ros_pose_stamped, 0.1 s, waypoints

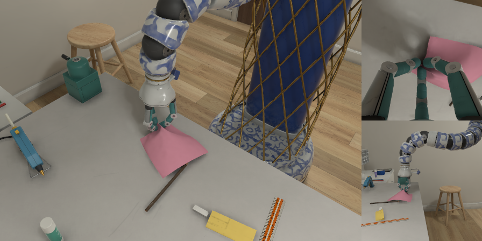R 712 -54 34, 6 -2 -100, 34 94 0, 6, tips 0 -11 146, 10 6 145, -9 5 145. Camera 1129 370 618, -56 -46 -69, -64 77 1
pose: {position: {x: 0.7117, y: -0.0542, z: 0.0335}, orientation: {x: 0.171, y: 0.985, z: -0.005, w: 0.033}}
gripper: {position: 0.0061}
thumb: {thumb_x: 0.0000, thumb_y: -0.0112, thumb_z: 0.1455}
index: {index_x: 0.0098, index_y: 0.0057, index_z: 0.1450}
middle: {middle_x: -0.0092, middle_y: 0.0053, middle_z: 0.1451}

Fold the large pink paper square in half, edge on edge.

pose: {position: {x: 0.7104, y: -0.0528, z: 0.0375}, orientation: {x: 0.171, y: 0.985, z: -0.002, w: 0.022}}
gripper: {position: 0.0000}
thumb: {thumb_x: 0.0000, thumb_y: -0.0042, thumb_z: 0.1425}
index: {index_x: 0.0018, index_y: 0.0007, index_z: 0.1410}
middle: {middle_x: -0.0012, middle_y: 0.0003, middle_z: 0.1411}
